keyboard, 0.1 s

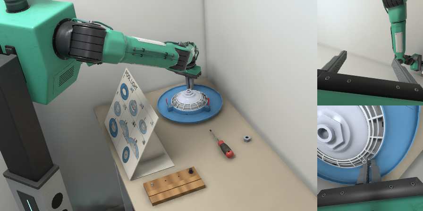R 38 1157 1770, 1 100 0, -82 0 58, 6. L -298 796 1609, 95 -27 14, 27 96 2, 110. Base. Camera 1202, -6 58 81, 99 10 0

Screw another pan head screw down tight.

R> r1 z10
